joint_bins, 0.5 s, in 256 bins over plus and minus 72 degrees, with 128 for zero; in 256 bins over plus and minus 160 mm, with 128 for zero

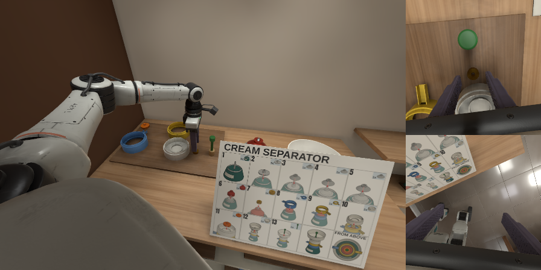R joints 106 44 -78 107 -70 109 -112, 397 -188 294, -1 0 -100, 0 -100 0, 128. L joints 93 63 -106 78 94 -78 -40, 499 455 64, 0 0 -100, -81 -59 0, 54. Torso joints 396. Base. Head 43 38. Camera 133 59 538, 57 54 -61, 69 -73 0

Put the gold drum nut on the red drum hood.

128 128 128 128 128 128 128 255 124 125 122 125 130 137 127 107 128 128 128 128 128 128
